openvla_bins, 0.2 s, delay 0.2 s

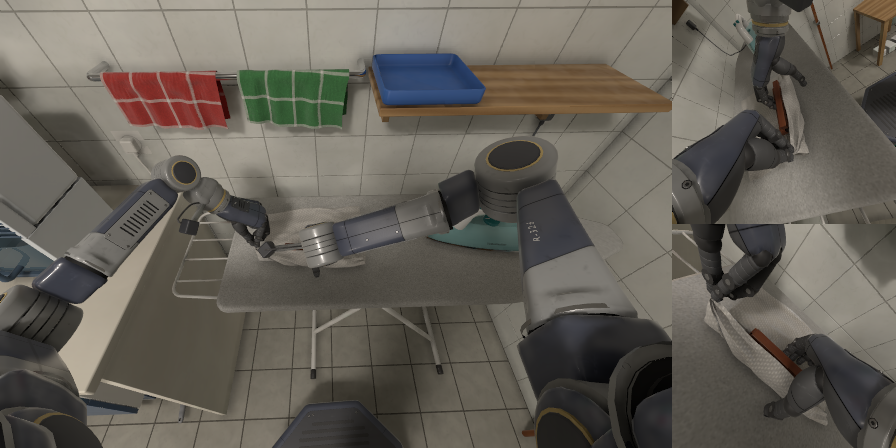R -54 83 689, 0 64 77, -12 -76 64, 80, tips 15 -1 125, 21 94 125, 4 94 125, -12 95 122, -28 95 107. L -203 44 673, -7 65 76, -99 8 -15, 0, tips 15 -42 126, 22 -50 126, 6 -50 126, -13 -46 122, -28 -49 109. Base. Camera 1494, 0 -64 -77

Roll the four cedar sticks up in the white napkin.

128 122 133 128 128 128 211 128 128 128 128 128 128 128 128 128 128 128 128 128 128 128 127 126 131 128 128 128 0 128 128 128 128 128 128 128 128 128 128 128 128 128 128 128 128 128 128
